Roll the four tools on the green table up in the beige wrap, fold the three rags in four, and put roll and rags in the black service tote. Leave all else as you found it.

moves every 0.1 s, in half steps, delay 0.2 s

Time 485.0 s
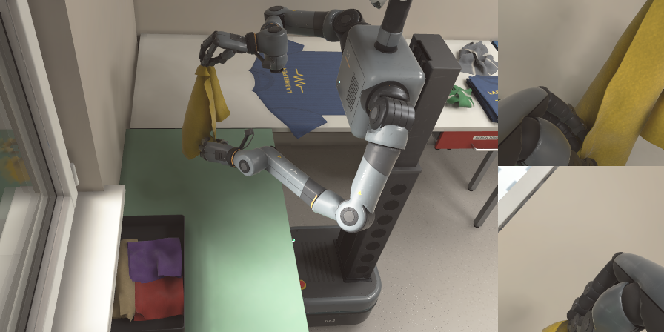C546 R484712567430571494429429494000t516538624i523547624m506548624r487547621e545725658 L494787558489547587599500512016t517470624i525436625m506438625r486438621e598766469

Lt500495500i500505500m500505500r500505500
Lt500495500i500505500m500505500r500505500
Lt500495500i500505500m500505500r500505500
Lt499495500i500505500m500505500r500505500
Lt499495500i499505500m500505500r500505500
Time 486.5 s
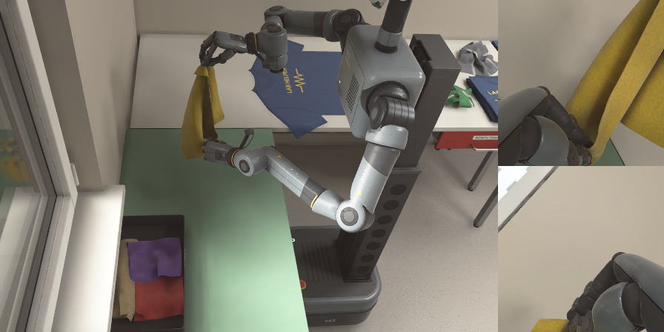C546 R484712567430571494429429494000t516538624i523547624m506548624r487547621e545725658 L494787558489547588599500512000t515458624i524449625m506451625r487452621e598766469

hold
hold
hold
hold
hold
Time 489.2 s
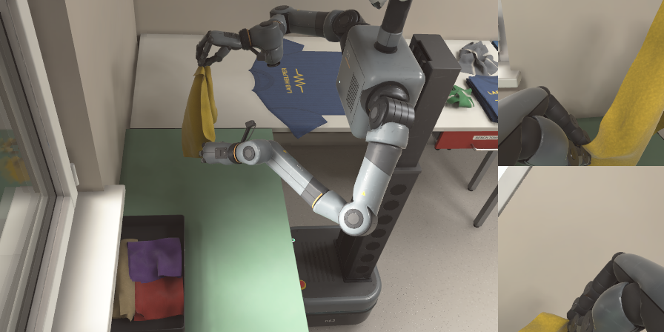C546 R481718574439578486422438500000t516538624i523547624m506549624r487547621e551728664 L491780540481575563598509519000t514457624i524450625m506450626r487452621e596758460

R493522518495500493500 L492472475473498504500
R493522518495500493500 L492472475475496505500
R495522516494498492500 L492472475475496505500
R495522516494498492500 L492470475475498505500
R495522519495500493500 L492470475473498504500
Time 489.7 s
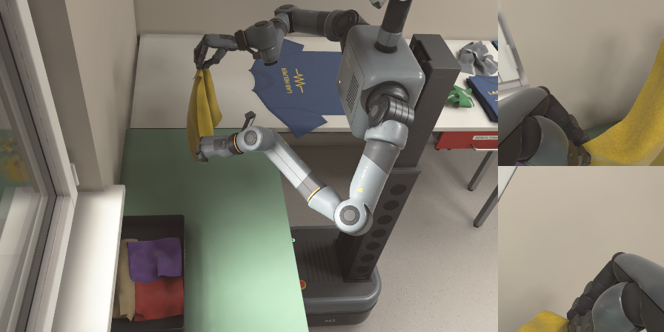C546 R479723578443580482418443502000t517538624i523547624m506549624r487547621e556729669 L489774532477586545597517518000t514457623i524450625m506449626r487452621e591752456

R495522516495500493500 L492472475473496504500
R493524515495498493500 L491470477475496505500
R493524515495500493500 L491468480475498505500
R494528513494500492500 L491464485474500507500e474470494
R494530511492498494500 L492460488474502507500
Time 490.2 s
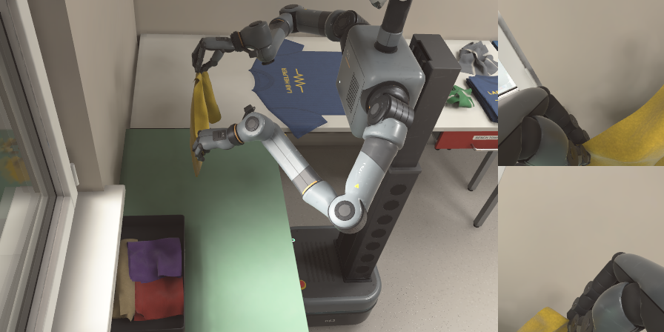C546 R478730583449583477414449504000t517538624i523547624m506549624r487547621e561730672 L487766525472593522595525516000t514457623i524450625m506449626r487452621e586747454

R494530511494498495500 L490460490475500505500
R494530511494498495500 L490460490475500505500
R493530512494500495500e514498511 L489458488474502507500
R493530512494500495500e514500509 L490460487474502507500
R494528511494498492500 L492460488474500507500
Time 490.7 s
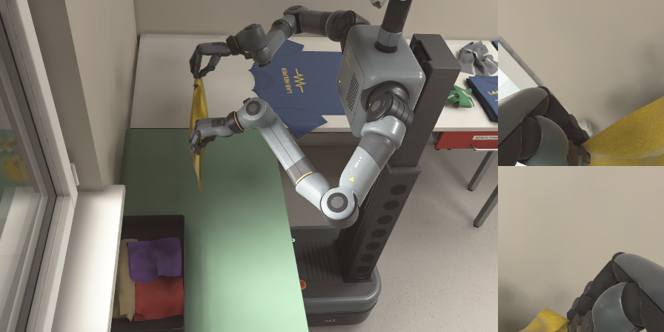C546 R476738586455585471411454505000t517538624i523547624m506549624r487547621e565732674 L484755520466594498594534508000t514456623i524450625m506449626r487452621e579740454

R495528509494498492500 L492462491475500505500m500513493
R495524509 L494470492481500505500
R498516506497500497500 L495480493487500503500
L498490496493500502500
hold
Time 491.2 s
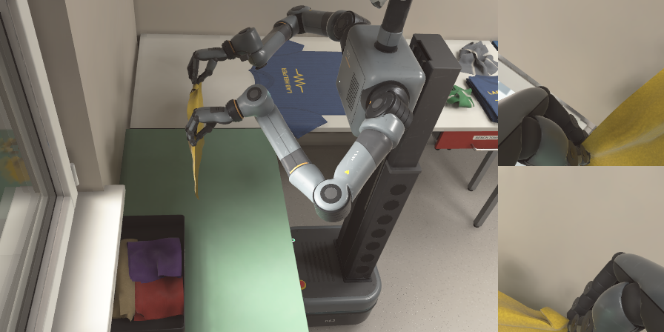C546 R475746589460585466409460507000t517538624i524547624m506549625r487547621e568733676 L481745516460589477591540499000t514456623i524450625m506449626r487452621e573734454

hold
R500500500
hold
hold
hold
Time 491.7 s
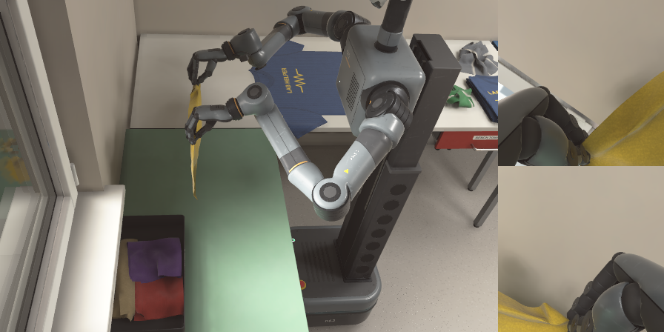C546 R475747589460585466408460507000t517538624i524547624m506549625r487547621e569733676 L481743516460588475591541497000t514456623i524450625m506449626r487452621e572733454

L500500500
hold
hold
hold
hold
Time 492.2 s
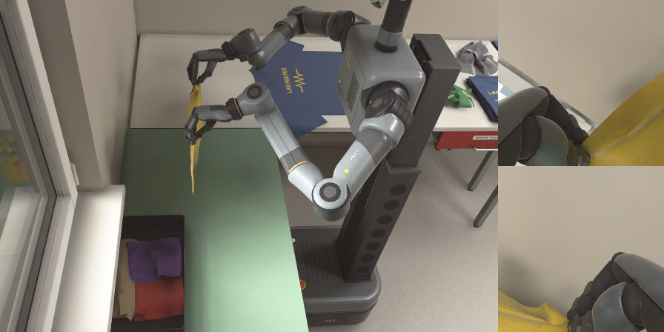C546 R475747589460585466408460507000t517538624i524547624m506549625r487547621e569733676 L481744516460588475591541497000t514456623i524450625m506449626r487452621e572733454

hold
hold
hold
hold
hold
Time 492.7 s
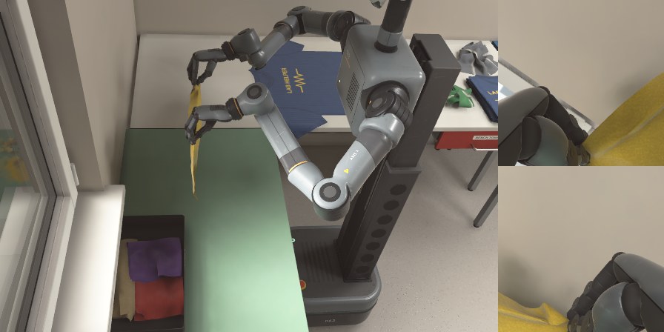C546 R475747589460585466408460507000t517538624i524547624m506549625r487547621e569733676 L481743516460588475591541497000t514456623i524450625m506449626r487452621e572733454

hold
hold
hold
hold
hold
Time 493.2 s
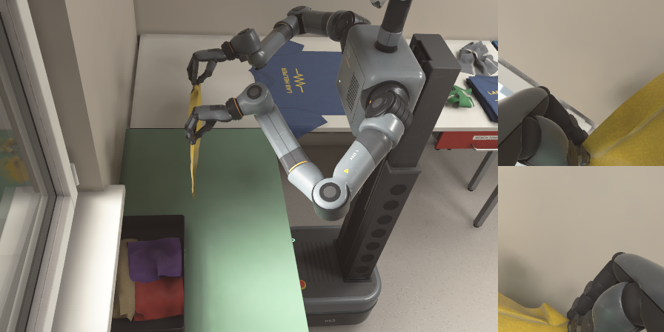C546 R475747589460585466408460507000t517538624i524547624m506549625r487547621e569733676 L481743516460588475591541497000t514456623i524450625m506449626r487452621e572733454

hold
hold
hold
hold
hold
